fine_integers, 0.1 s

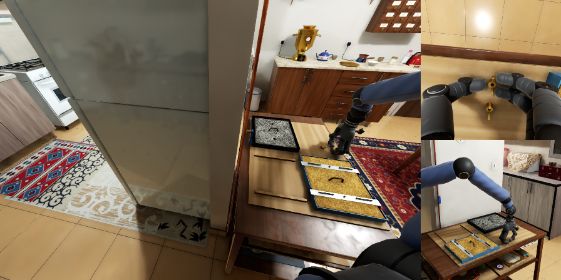R 636 -886 14, 0 1 -100, -92 39 1, 17, tips 0 -21 158, 15 19 160, -15 19 160. Base. Camera 137 -27 655, 75 -16 -64, -22 -98 -1
63551,-88609,1364,-17381,26122,161,1700,0,-2059,15804,1517,1896,15954,-1517,1886,15974,0,0,0

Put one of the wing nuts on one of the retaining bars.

63467,-88580,1118,-17379,26128,197,817,0,-1613,15904,1517,1545,16055,-1517,1486,16074,3,2,5
